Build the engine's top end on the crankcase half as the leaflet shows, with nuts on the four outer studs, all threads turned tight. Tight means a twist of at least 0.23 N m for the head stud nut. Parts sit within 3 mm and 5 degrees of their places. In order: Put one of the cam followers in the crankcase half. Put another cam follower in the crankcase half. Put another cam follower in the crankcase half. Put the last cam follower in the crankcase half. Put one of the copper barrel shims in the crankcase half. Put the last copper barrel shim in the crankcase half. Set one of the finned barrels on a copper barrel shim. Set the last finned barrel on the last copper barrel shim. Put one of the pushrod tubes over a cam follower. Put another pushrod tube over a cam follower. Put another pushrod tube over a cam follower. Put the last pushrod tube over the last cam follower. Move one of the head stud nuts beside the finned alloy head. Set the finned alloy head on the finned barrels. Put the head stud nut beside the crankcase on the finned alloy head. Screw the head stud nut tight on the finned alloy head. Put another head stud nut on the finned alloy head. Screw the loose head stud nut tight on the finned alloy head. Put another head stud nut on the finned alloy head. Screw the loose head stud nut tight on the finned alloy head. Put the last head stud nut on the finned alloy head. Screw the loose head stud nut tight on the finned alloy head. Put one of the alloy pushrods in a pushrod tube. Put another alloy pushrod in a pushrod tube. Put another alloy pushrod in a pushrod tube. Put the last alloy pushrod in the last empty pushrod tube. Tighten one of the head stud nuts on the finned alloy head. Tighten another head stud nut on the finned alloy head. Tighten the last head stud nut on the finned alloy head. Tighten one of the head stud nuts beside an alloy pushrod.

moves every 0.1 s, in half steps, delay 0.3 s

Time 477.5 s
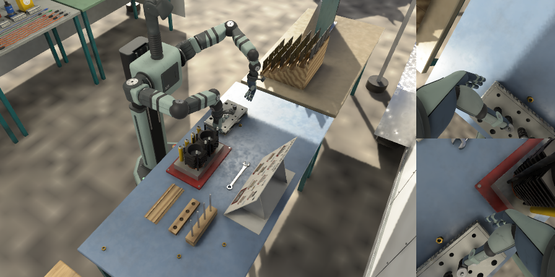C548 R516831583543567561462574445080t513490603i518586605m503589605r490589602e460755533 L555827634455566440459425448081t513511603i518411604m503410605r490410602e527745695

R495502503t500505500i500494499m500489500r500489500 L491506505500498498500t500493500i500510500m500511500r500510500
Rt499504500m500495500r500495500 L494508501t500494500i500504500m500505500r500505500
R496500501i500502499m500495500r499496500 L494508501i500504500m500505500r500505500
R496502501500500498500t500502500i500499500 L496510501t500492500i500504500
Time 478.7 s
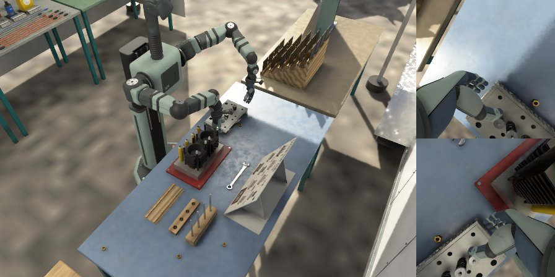C548 R515833585543567561462574445058t512504605i518575605m503575605r489575602e460756533 L553833635456566439460425447058t513496604i518425605m504425605r490425602e527747696

R501516504500502500500 L493512493
R503532505 L490528486502502500500
R501540504 L490536486
R500542502 L493540491
R501534504 L493534493
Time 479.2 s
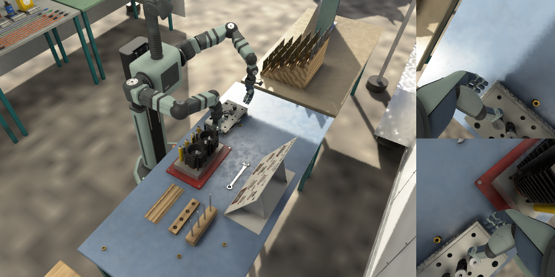C548 R516836585543567560462574445058t512504605i518575605m503575605r489575602e461758534 L552836634455566440460425447058t513496604i518425605m504425605r490425602e528748694

R503524509 L489524492
R506512515 L488510488
R510502516 L487502484
R511498520 L483498481
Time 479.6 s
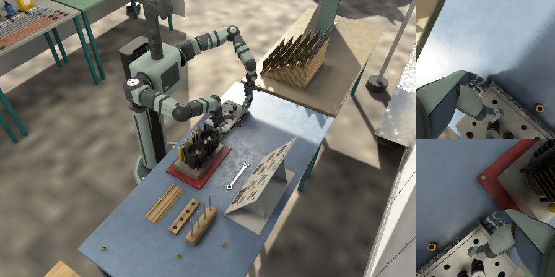C548 R517844587543567561462574445058t512504605i518575605m503575605r489575602e463763536 L551844632455567440460425447058t513496604i518425605m504425605r490425602e530751691

R514498525 L480498476498502500500
Ri500496501m501495501 L481500479m500505501
R511500520i500494501m501492501 Li500507501m500508501
Ri500492501m501490501 Li500509501m500510501r500504501
